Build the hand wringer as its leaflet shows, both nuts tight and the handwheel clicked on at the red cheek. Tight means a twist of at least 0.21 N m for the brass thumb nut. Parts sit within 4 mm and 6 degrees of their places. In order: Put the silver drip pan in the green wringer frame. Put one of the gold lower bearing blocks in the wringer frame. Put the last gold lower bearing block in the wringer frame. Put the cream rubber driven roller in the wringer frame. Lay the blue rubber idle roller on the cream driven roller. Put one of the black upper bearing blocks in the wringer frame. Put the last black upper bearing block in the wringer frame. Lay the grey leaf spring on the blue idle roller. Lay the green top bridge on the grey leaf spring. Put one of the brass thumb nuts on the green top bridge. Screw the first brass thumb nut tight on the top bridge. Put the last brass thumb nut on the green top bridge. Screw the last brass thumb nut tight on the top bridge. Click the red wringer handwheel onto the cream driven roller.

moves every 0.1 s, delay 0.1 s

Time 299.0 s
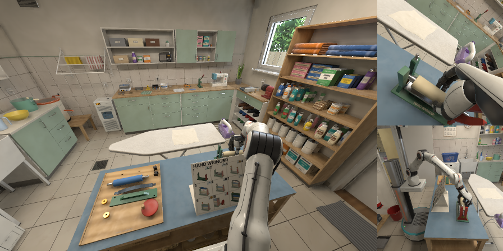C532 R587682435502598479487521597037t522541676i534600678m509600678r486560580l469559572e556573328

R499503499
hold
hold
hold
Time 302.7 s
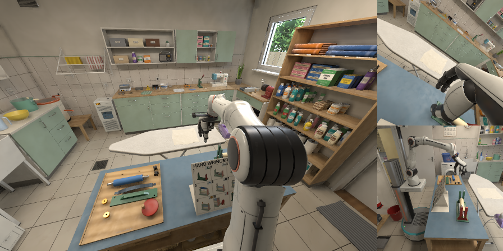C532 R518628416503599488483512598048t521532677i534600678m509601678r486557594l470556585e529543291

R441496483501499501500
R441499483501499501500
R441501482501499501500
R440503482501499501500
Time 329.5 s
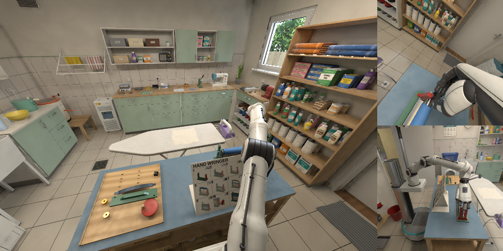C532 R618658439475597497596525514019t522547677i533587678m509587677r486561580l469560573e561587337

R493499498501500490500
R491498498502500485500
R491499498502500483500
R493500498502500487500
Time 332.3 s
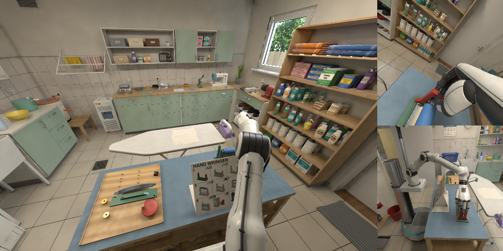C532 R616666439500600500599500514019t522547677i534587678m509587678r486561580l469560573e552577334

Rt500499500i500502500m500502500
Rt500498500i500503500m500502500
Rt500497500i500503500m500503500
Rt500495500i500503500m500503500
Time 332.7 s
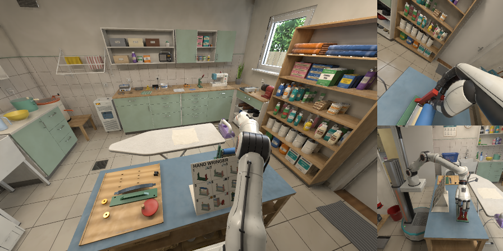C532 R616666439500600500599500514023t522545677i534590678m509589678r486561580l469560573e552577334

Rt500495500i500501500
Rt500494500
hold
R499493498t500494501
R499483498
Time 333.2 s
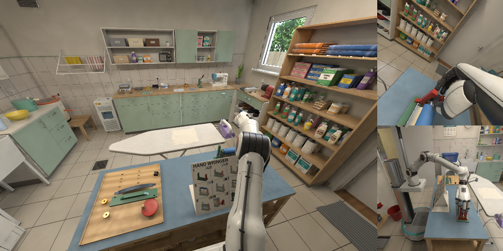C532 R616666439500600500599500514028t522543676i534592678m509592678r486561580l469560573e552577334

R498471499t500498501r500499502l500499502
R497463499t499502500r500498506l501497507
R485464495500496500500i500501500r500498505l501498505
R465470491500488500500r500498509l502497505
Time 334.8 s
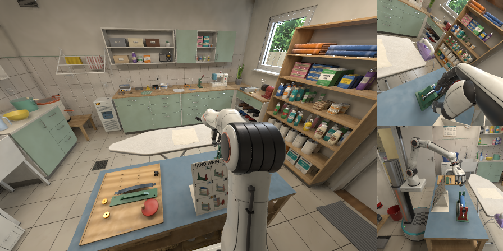C532 R544646422501600501573499568031t521540677i534593678m509592678r486557594l470555584e527546299

R441507485499489502500
R441507485499489501500
R440508485500488501500
R441509486500488502500
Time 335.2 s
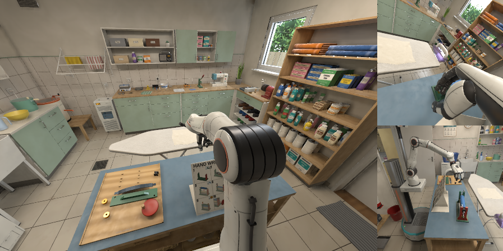C532 R519649416501600500561499579031t521540677i534593678m509592678r486557594l470555584e522544293

R441511486499488502500
R441512486499488501500
R442514486499488501500
R442515486500488501500
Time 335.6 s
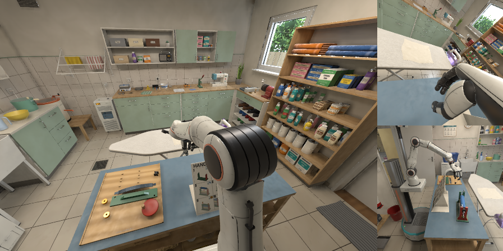C532 R493654410501600500546499589031t521540677i534593678m509592678r486557594l470555584e518544292

R443517486500488501500
R443519486500487502500
R445521487499486502500
R447524488499486501500
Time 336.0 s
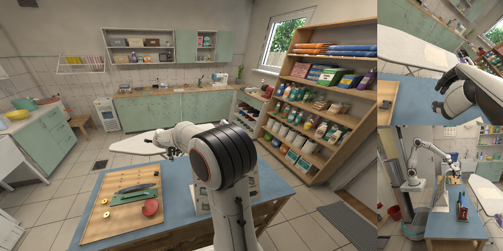C532 R468661404501600500529499596031t521540677i534593678m509592678r486557594l470555584e511546294

R452525489500486501500
R460526490500486502500
R470526492500489502500
R479526495500492502500
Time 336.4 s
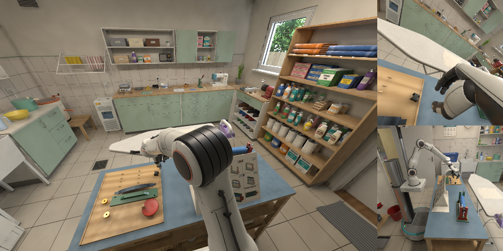C532 R448672399502600500508500600031t521540677i534593678m509592678r486557594l470555584e503550298

R486524497500495502500
R494520499
R499512500501500501500
R502505500
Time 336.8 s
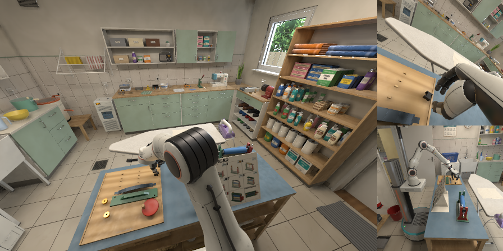C532 R441681397501600499500501600031t521540677i534593678m509592678r486557594l470555584e498554302

hold
hold
hold
hold
hold
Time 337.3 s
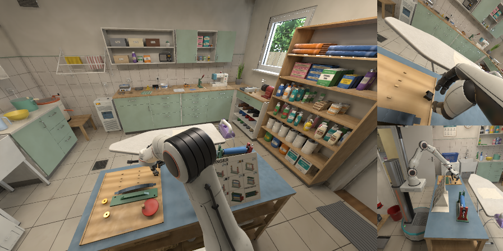C532 R440684397501600500500500600031t521540677i534593678m509592678r486557594l470555584e497554303

R503499500
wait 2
R501499499
hold
R501500500
R497504502500501500500
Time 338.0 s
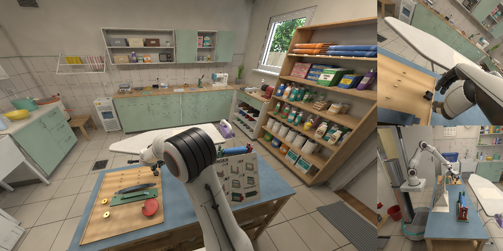C532 R441684397501600500500500600031t521540677i534593678m509592678r486557594l470555584e497554303

R493509505
R492515506500502500500
R494518505
R497518502
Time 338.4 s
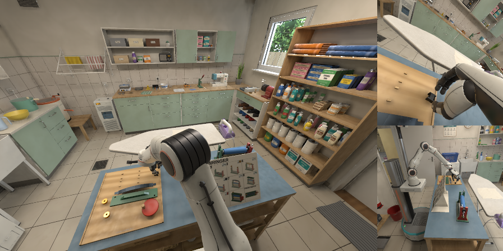C532 R438688399501600500502500600031t521540677i534593678m509592678r486557594l470555584e494557306

R499516500
R501512499
R501509499
R501505500
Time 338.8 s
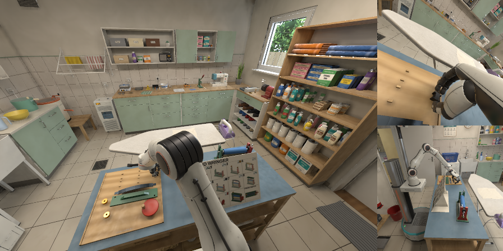C532 R437696400501600500502500600031t521540677i534593678m509592678r486557594l470555584e491561310

hold
hold
R501498499
hold
hold
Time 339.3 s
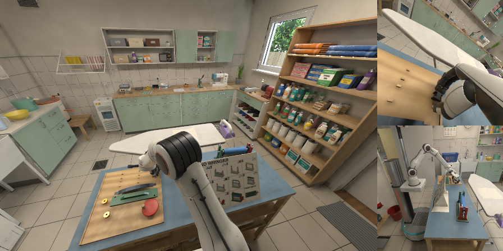C532 R437697400501600500502500600031t521540677i534593678m509592678r486557594l470555584e490562310

Rt500505500i500495500m500495500
hold
Rt500505500i500494500m500495500
Rt500505500i500494500m500495500
Rt500500499i500499500m500495500
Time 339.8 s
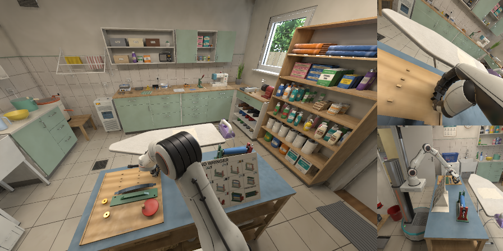C532 R437697400501600500502500600022t521544677i534588678m509587678r486557594l470555584e490562310

Rt500505499i499498499m500498499r500500499
Rt501512497i499496498m499497498r500500496l501501497
Rt501517496i499493498m499495497l501501496
R502493499i499493498r500500496
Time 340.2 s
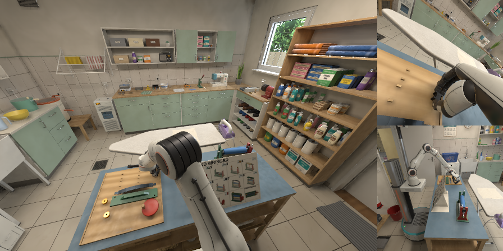C532 R437697400501600500502500600020t521545677i534587678m509586678r486557591l470556583e490562310

R503483500t501515496i499491498m500492497r500500496l501501496
R509473502500504501500r500500496
R518467504500509500500r500501496l500501497
R530465506500514500500r500501496l500501497
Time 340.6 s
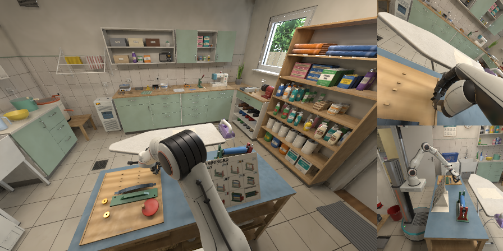C532 R439689401500600500506500600019t521546677i534586678m509586678r486557586l470557578e493559308

R541465510499518500500
R550468512499519500500r499501496l500501497
R555470513499519499500
R557473513500518499500t502516495r499501497l500501497
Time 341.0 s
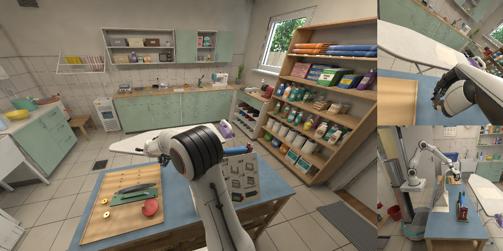C532 R457675406499600500532500595019t521546677i534586678m509586678r486558582l469559574e501553303

R558475514500518499500r500502498
R559478514499517499500
R560478514499517499500
R560479514500516499500
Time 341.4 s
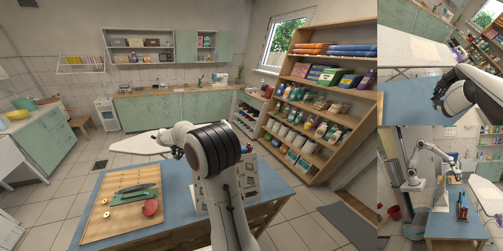C532 R482665412499600499555501583019t521546677i534586679m509586678r486560580l469559572e509550302

R560480514500516498500
R561482514500517498500
R561483515500517499500
R561485515500517499500
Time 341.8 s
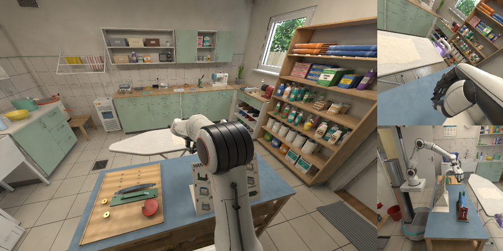C532 R507657418499600500574501568019t521546676i534586679m509586678r486560580l469559572e516549303

R562485515500518498500
R561487514500518498500
R561488514500519499500
R558492513500520499500
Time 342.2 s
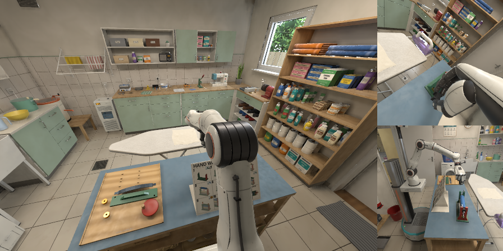C532 R529651424499600499587501549019t521546676i534586679m509586678r486560580l469559572e521551308

R552496512500520498500
R542501510500518498500
R532507508500515499500
R521512505500511499500
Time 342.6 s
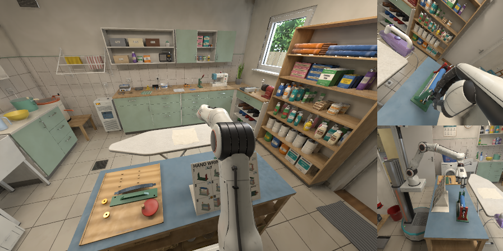C532 R553650430499600499598501519019t521546676i534586679m509586678r486560580l469559572e526557318

R511515502
R504512500
hold
hold
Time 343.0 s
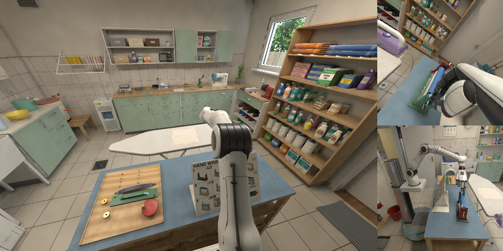C532 R557655431499600499599501513019t521546676i534586679m509586678r486560580l469559572e528561323

hold
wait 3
R499500498
hold
hold
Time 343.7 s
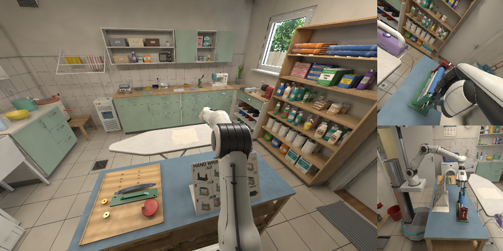C532 R557655431500600499599500513019t521546676i534586679m509586678r486560580l469559572e527561323

hold
R502500499500500503500
R505501500501500509500
R508502500501500514500t503515496r499501500
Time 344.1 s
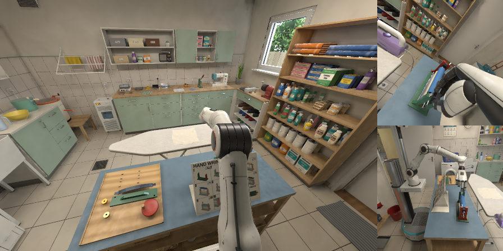C532 R557656431498600499599502513019t521546676i534586679m509586678r486560580l469559572e528561323

R509502500500500515500
R507502500499500514500
R504502500499500509500
R501502499
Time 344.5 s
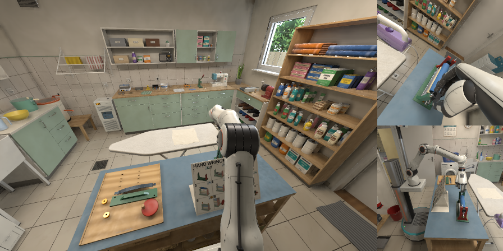C532 R559657432478598498597522513019t522546677i534586679m509586678r485561580l469559572e533561323

R499501498
R496501498501501498500
R494500498501501493500
R492499498502500487500
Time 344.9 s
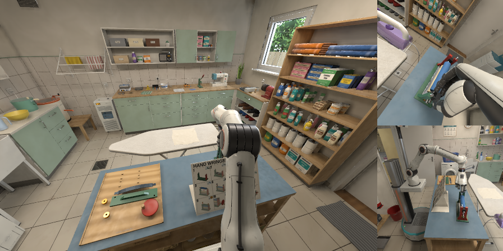C532 R558658431476597499596524512019t522546677i534586679m509586678r485561580l469559572e534561323

R491499498502500484500
R492500498502500485500
R495501499501500490500
R498502499
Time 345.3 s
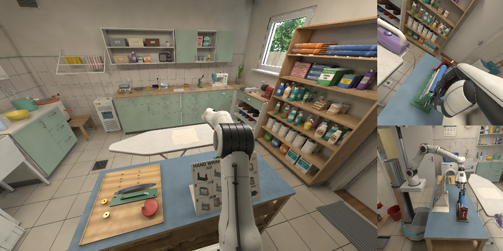C532 R557658431496600502599504513019t522546677i534586679m509586678r485561580l469559572e528561323

R500504499
R501504499
hold
R500500499
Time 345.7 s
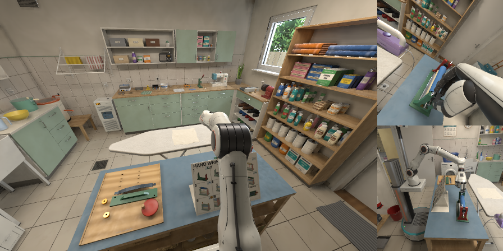C532 R557660431500600502599500513019t522546677i534586679m509586678r485561580l469559572e527561323

hold
hold
R500506499
R500513499
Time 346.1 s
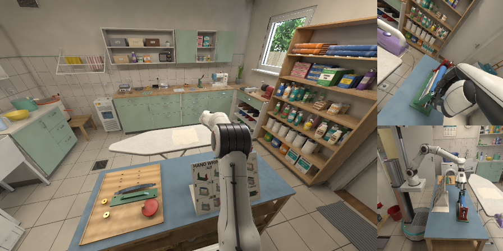C532 R557660431500600502599500513019t522546677i534586679m509586678r485561580l469559572e527561323

R500515499
R500510499
R500505499
hold
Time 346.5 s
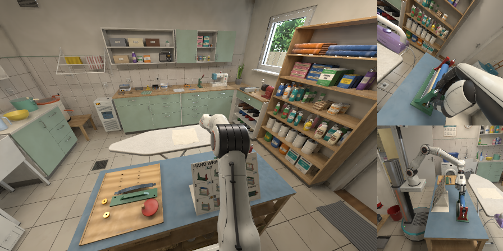C532 R557666431500600501599500513019t522546677i534586679m509586678r485561580l469559572e527563325

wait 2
Rt502515496i498491497
Rt501511497i498494498m500495498
Rt500503499i500498499m500499499
Rt500499500i501501500m500501500
Rt500499500i501501500m500501500
Rt500498500i500502500m500502500
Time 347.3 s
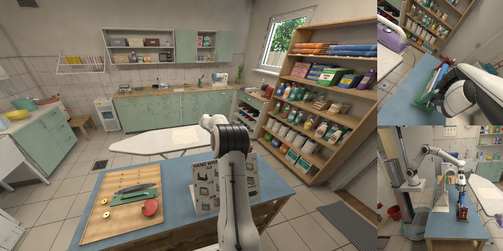C532 R557666431500600502599500513021t521544677i534586678m509587678r485561580l469559572e527563325

Rt501498500i500503500m500503500
Rt501495500i499506500m500505500r500499502l500499502
Rt500497500l501498505
Rt500499500i499503500r501497509l501496506
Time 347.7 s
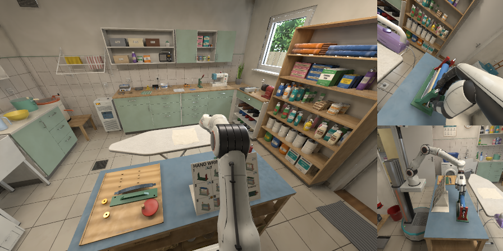C532 R557666431500600502599500513028t522541677i534590678m509590678r485560580l469559573e527563325

Rr501498506l501498507
R500497499r500499504
R500487499r500500503l500501504
R500476499l501500502
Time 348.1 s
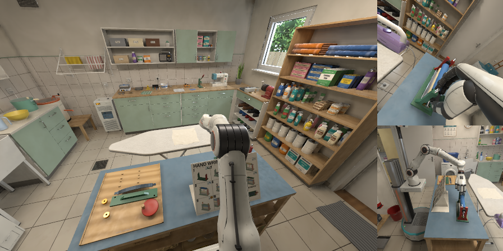C532 R557666431500600502599500513031t522540677i533592678m509593678r486558588l469556581e527563325

R498465498t499500500r500500503l501500502
R491463495500497500500r500500503l501500502
R473472488500488500500i500499500r500500503l500499502
R456485481499479500500
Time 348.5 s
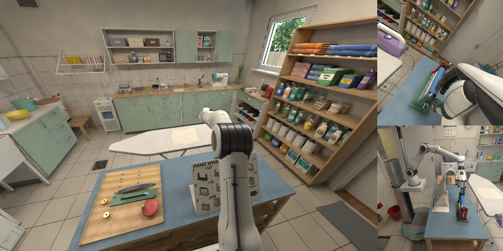C532 R555653431500600502599500514031t521540677i533593678m509593678r486558591l470556583e527559320

R446493477500477500500
R442497475500478500500
R441501475500480500500
R442503475500482500500
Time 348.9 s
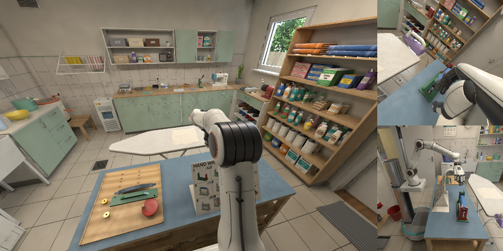C532 R534649422500600502589499545031t521540677i533592678m509593678r486557593l469555585e522549306

R442504475499483501500
R442505475499483501500
R443506475499484501500
R442507475499484501500
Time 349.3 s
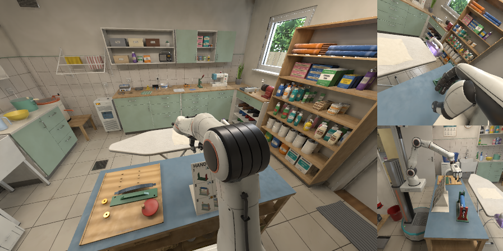C532 R508651411501600501574498567031t521540677i533592678m509593678r486557593l469555585e518545295

R442507476499485502500
R442508475499485502500
R443509475499485501500
R442509476500484501500
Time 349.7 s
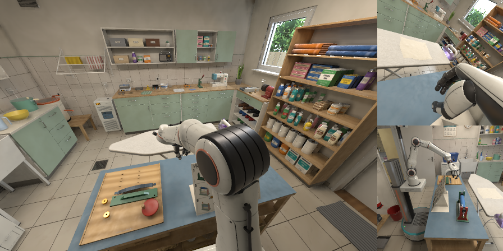C532 R483654401501600501557499582031t521540677i533592678m509593678r486557593l469555585e515544290

R442511476499484501500
R444511476499484502500
R444512476499484502500
R443513476499484502500
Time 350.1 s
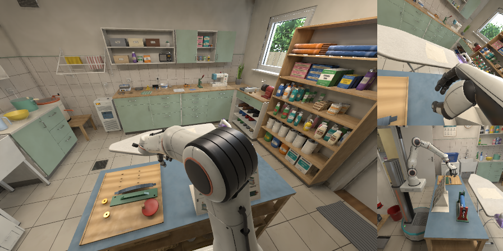C532 R458659390501600501536499593031t521540677i533592678m509593678r486557593l469555585e509545288

R443515477500483501500
R445516477500482501500
R446518477499482502500
R449520479499482502500
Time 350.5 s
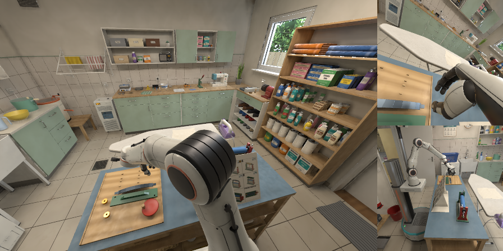C532 R433666380502600501511499599031t521540677i533592678m509593678r486557593l469555585e501547289

R454522482500481501500
R462523484500482501500
R472523488499486502500
R481523492499490502500
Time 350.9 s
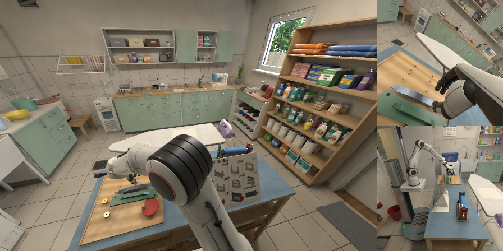C532 R413675371502600501483500599031t521540677i533592678m509593678r486557593l469555585e492551291

R490521496500495502500
R496517499
R500509500
hold
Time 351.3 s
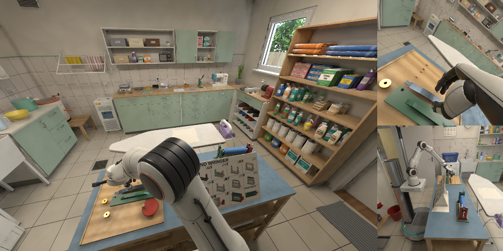C532 R407685369501600500474500597031t521540677i533592678m509593678r486557593l469555585e487555294

hold
hold
hold
R502499500
hold
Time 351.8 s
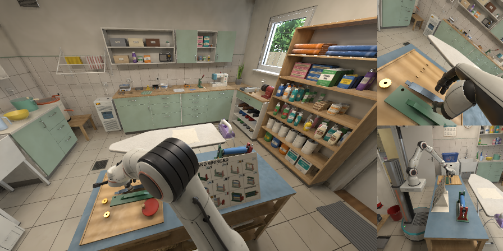C532 R407685369500600500474500597031t521540677i533592678m509593678r486557593l469555585e487555294

R502499500
hold
hold
R500500500
R495504502
